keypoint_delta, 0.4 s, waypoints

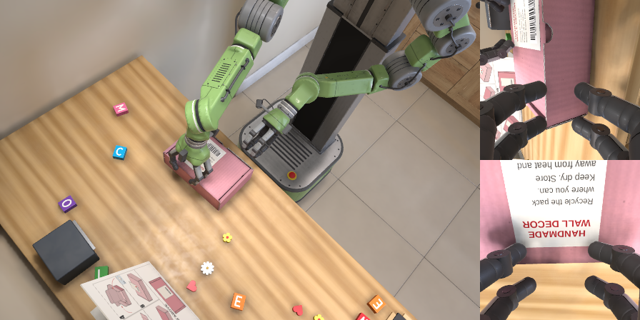R -17 1053 487, -11 99 -13, 75 0 -66, 54, tips 18 -37 145, 18 33 144, -18 32 146, -18 -31 146. L 172 1065 573, -60 50 -62, 35 86 36, 24, tips 18 20 147, 18 -20 146, -18 -20 146, -18 20 147. Base. Camera 1140, 11 89 45, 99 -13 0

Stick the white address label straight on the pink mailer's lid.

R501509502534501469465501530t500523495i500470493m500470490r500530490 L499500499502505503499497499t500501500i500500500m500500500r500500500
